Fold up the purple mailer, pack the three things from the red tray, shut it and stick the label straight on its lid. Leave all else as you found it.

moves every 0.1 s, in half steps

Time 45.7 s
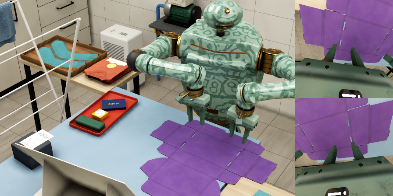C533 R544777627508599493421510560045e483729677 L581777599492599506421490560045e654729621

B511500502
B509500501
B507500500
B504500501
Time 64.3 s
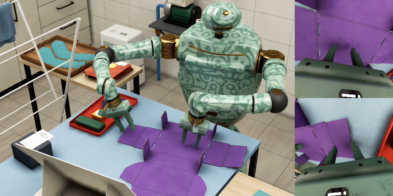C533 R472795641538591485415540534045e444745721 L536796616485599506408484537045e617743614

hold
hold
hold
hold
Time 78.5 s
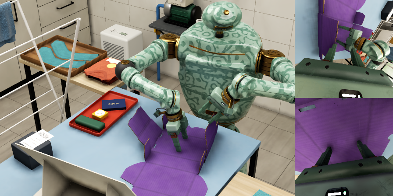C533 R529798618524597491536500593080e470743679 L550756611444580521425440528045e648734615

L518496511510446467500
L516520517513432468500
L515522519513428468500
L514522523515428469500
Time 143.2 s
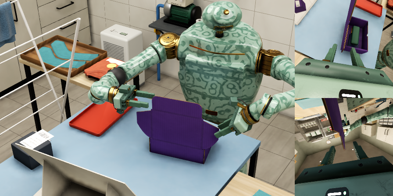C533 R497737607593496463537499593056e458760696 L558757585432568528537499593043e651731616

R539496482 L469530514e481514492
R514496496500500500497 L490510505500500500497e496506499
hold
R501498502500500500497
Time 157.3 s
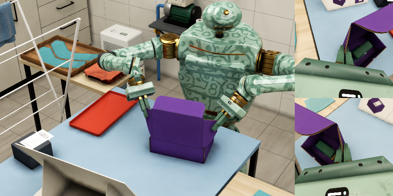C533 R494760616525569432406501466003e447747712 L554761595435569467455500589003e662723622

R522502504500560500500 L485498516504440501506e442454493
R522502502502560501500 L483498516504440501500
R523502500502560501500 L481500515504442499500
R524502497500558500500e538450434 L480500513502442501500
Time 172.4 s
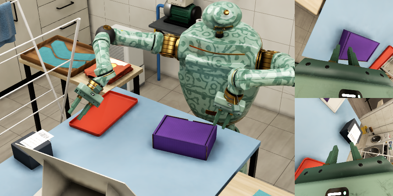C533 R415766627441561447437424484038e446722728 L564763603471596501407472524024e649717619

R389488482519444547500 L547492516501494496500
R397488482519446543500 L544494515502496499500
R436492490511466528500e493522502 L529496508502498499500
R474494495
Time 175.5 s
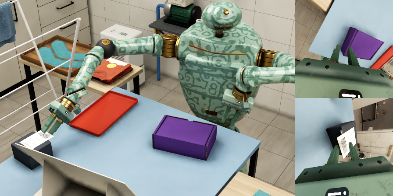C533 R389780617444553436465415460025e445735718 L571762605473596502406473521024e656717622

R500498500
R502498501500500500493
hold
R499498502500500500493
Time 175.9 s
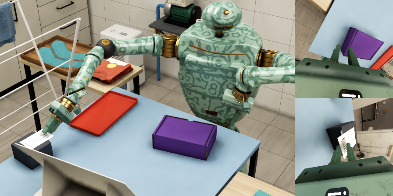C533 R389780617444553436465415460011e445735718 L571762605473596502406473521024e656717622

hold
R500498500500500500496
R502498501
R502502501500500500497
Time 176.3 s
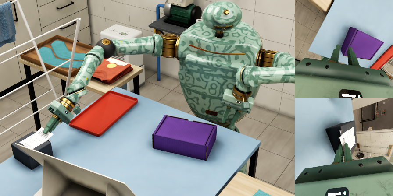C533 R389779617444552436466415461003e445735718 L571762606473596502406473521024e656716622

hold
R502502501502500501500
R497488495499500502500
R489472486498500501500
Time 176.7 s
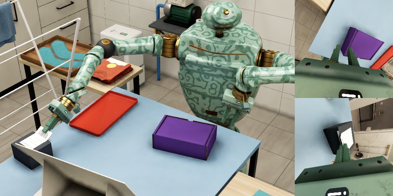C533 R388778616443551435467414462000e445735718 L571762606473596502406473521024e656717622

R481456478497500503500
R477448472496500505500
R475444472
R475440472498500501500
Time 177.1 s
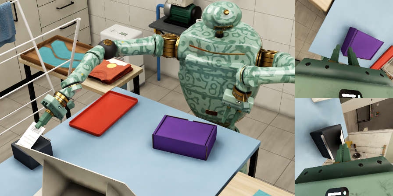C533 R383767610442548434469412464000e448732712 L571762605473596502406473521024e656717622

R478438475498500501500
R485436481
R491436489
R519450499
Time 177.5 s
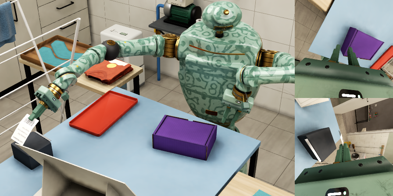C533 R380754606442547433469412465000e452730704 L571762605473596502406473521024e656716622

R564478508500496500500
R597498516500494500500e482458570 Le498500499
R612504516500494500500
R616506515500492500500
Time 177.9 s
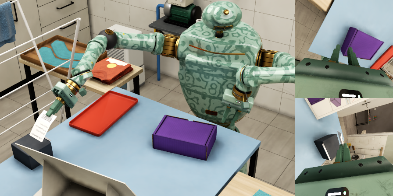C533 R400753609444547431471411464000e449722716 L571762606473596502406473521024e656717622

R616506515500492500500
R616506515500492500500
R616504515501492498500
R617504513501492498500e502484513
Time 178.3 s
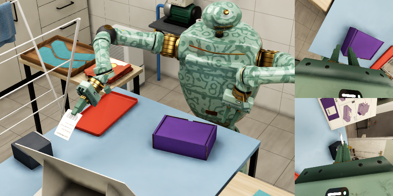C533 R424754612448547428473412462000e447720723 L571762605473596502406473521024e656717622

R614504515500492500500e507478506
R614504515500492500500e507482498
R616504515500492500500e509482490
R617504513500492500500
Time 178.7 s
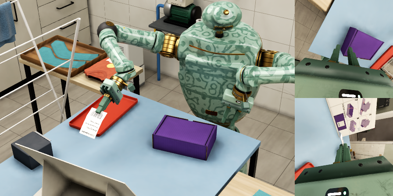C533 R448754615452546425475411461000e449716723 L571762606473596502406473521024e656717622

R617506513502492499500
R616504515502492499500
R616502515500492500500
R614502515500492500500
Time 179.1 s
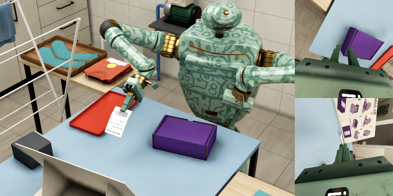C533 R472755618457546423477411459000e453711717 L571762606473596502406473521024e656717622

R614504515500494500500e540462447
R613504514500494500500e548460443
R614504515500492500500
R613502514500492500500
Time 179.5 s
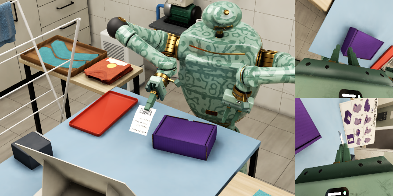C533 R496756621460546421479411458000e462703706 L571762605473596502406473521024e656717622

R613502514500492500500
R614504515500492500500
R614504515502492501500
R613502514502492501500e592468450
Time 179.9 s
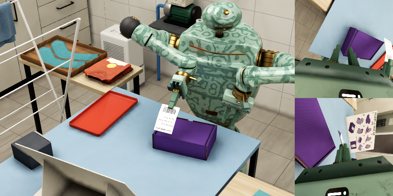C533 R520757624465547419482412457000e477698693 L571762605473596502406473521024e656717622

R613502514500492500500e604464458
R592502512e588472470
R550502506
R514500502500498500500
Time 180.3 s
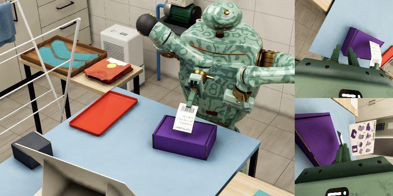C533 R536758626467547418483412457000e494692686 L571762605473596502406473521024e656717622

hold
hold
hold
R500512500 L467500507498502493500
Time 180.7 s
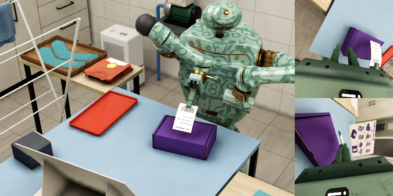C533 R535758626467547418483412456000e494692686 L571762605473596502406473521024e656717622

R498524499 L433500514497506489500
R496532499e514506487 L414502516498510485500
R498530499e521498492 L416502515498510485500
R502524501e519498493 L430504513498508487500
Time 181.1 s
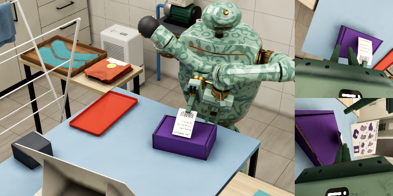C533 R535764625467547418483412456000e497693684 L554763608484599502405484528024e637712619

R503520505 L441504510496506491500
R502520507 L445506509498506491500
R502518507 L447506510498506491500
R502516509 L448506508498506491500
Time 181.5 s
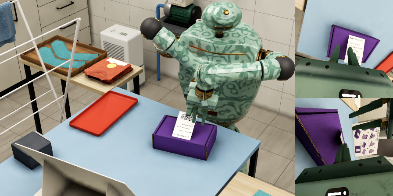C533 R535768626467547418483412456000e499695682 L542764610491600501406491532024e621711621

R505516510 L448504508498506491500
R505518510 L445504509498506491500
R504518509e519502493 L447508510496506491500
R502518509e524496497 L456520508498504493500
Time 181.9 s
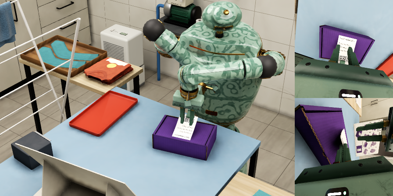C533 R536772628468547418483412456000e502696680 L531766611498600500407498536024e605711625

R504518509e524496497 L469534507497504495500
R504518507e519502493 L484546506499502498500
R502516507 L494552505
R503510505 L501548502
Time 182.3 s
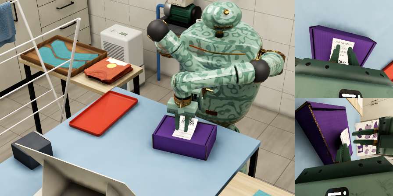C533 R537776629468547418483412456000e506696679 L528776612500600500407500537024e599715625

L501540502
L500526500
L500516500
L502510501
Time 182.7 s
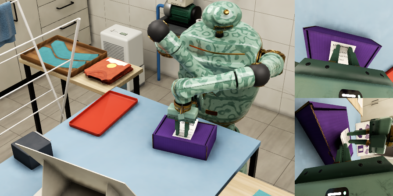C533 R537776629468547418483412456000e506696678 L528781612500600500407500537024e599719624

L501508502
hold
R499500502
hold
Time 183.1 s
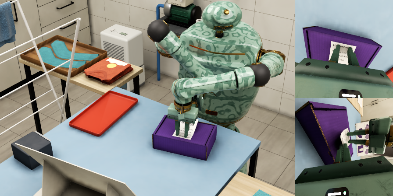C533 R537776629468547418483412456000e506696678 L528781612500600499407500537024e600719624

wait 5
R498500501
hold
R498500501500502500500
R499498502
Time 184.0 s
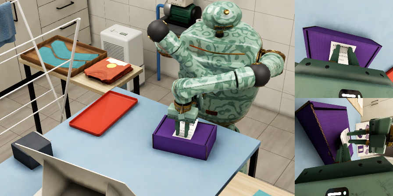C533 R537776630468547418483412456000e506696678 L528781612499600499407500537024e600719624

R499498502500502500514
L501508502
R502498507
R508498517
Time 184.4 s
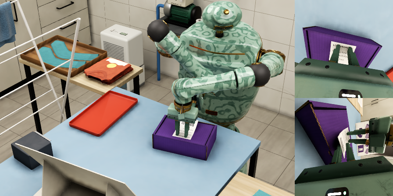C533 R536776630467547418483412457014e506696678 L528781612500600499407500537024e600719624

R510496524
R511496528
R489490532509500496500 L501498502
R449478537528500489500 L503482505
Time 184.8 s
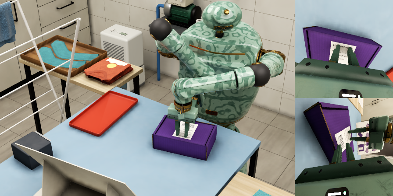C533 R538775636468549419482413455014e506694680 L528781612500600499407500537024e599719624

R418468545540500485500 L505474520
R408466552545500482500 L513480541
R414468552545500482500 L517502542
R416466551547502482500 L512522522
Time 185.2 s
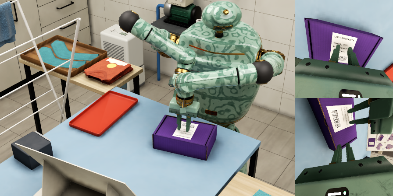C533 R522769644474571435474430434014e473694701 L530778618500600499407500537024e603716623

R415466548547502482500 L502528507
R411462549547500481500 L499520502
R414462552545500480500e442540591 L499508502
R414460552545500482500e457542569
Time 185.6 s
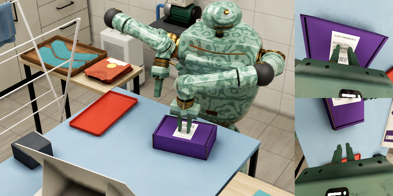C533 R502761656486593465466462414014e456701724 L531781619500600499407500537025e603718623

R432470541536500485500e474534540 L501498502
R465484521521500494500e489514516 L501482504
L506474516
L516480538
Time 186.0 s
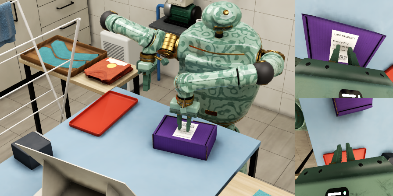C533 R492757661493598480465479409014e453705730 L531779620500600499407500537024e603716623

L517502540
R498500501500502500500 L510522524
R498500499 L502528507
L500518500
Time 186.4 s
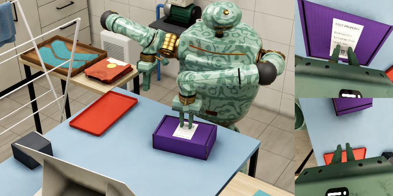C533 R492757661492598481464479409014e453705730 L533782626500600499407500537024e605717622

L502508501
hold
L501498502
L503482505
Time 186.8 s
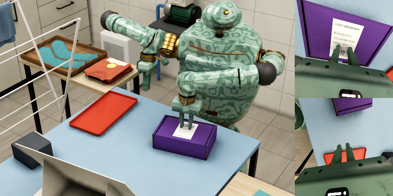C533 R492757661492598481464479409014e453705729 L533782626500600499407500537024e605717622

L508474517
L516480538
L517500542
L510522524
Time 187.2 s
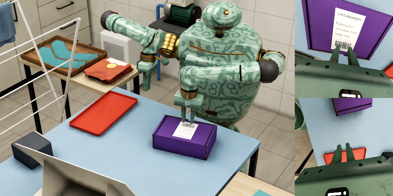C533 R492757661492598481464479409014e453705729 L536779632500600499407500537024e607714622

L502530507
L500520500
L500508500
hold
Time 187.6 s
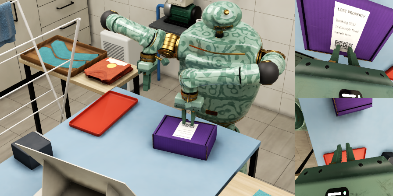C533 R492757661492598481464479409014e453705729 L536782632500600499407500537024e607716622

L500498500
L500478500
L499468502
L501476502
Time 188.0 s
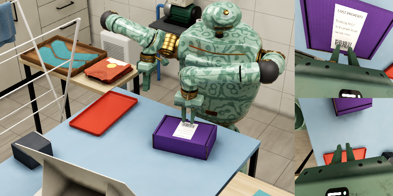C533 R492757661492598481464479409014e453705729 L536778632500600499407500537024e607714622

hold
hold
hold
hold
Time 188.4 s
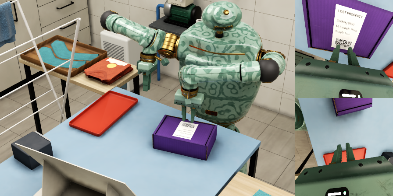C533 R492757661492598481464479409014e453705729 L536778632500600500407500537024e607714622

R501498502500500500540 L512464493501498502540
R500498500500500500540 L526434483500496506540
R502498501500500500538 L550440465501494511528
L568466451502490513500
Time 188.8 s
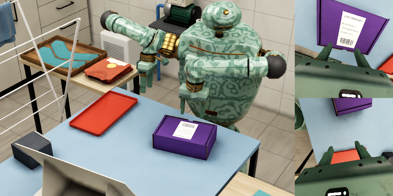C533 R492757661492598481464479409070e453705729 L541768629496600500406496535070e616710622

L577482443504488516500
L579484442503488518500
L581484444501488517500e613512500
L581482444501488517500
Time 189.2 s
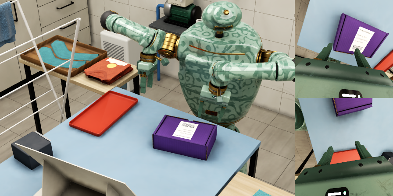C533 R492757661492598481464479409070e453705729 L558765617483599501405483526070e639712619

L579482444502488515500
L574486447502490513500
L547492466502494509500
L518496489
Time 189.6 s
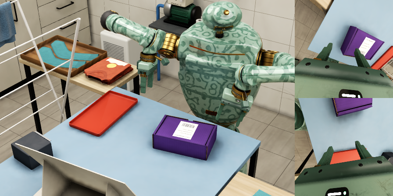C533 R493757661492598481464479409070e453705730 L572762607473596501406473519070e657717622

hold
hold
hold
hold
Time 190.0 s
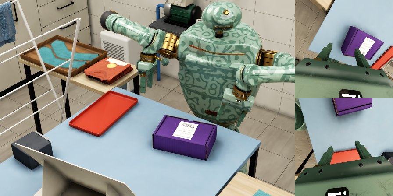C533 R492757661492598481464479409070e453705729 L572762607473596501406473519070e657716622

L500500500
R502500501 L501500498
hold
hold
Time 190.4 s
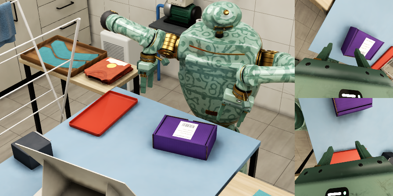C533 R493757661492598481464479409070e453705729 L572762606473596501406473520070e657717622

hold
hold
hold
hold
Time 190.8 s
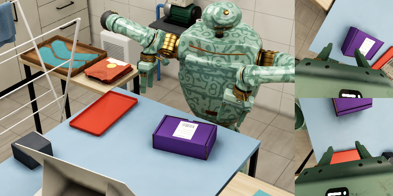C533 R493757661492598481464479409070e453705729 L572762606473596501406473519070e657717622

hold
hold
hold
hold
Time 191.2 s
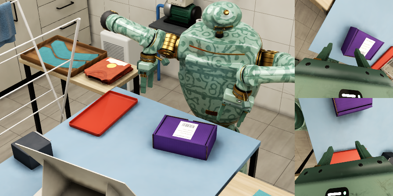C533 R493757661492598481464479409070e453705729 L572762606473596501406473519070e657717622

done
